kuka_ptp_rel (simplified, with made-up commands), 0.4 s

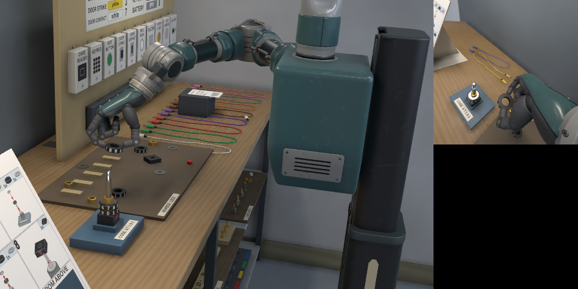R joints 96 63 -98 128 73 -48 54, 459 -75 161, -10 28 -95, 92 40 2, 20, tips 17 22 107, 17 70 108, 7 45 63, -10 43 56, -22 42 51. Torso joints 645. Base. Camera 16 1088 605, 17 -93 -32, -98 -20 6

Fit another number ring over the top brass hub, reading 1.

PTP_REL {A1 -2.29, A2 -13.44, A3 2.45, A4 3.84, A5 -13.56, A6 -11.24, A7 25.33}
GRIP(5.2)
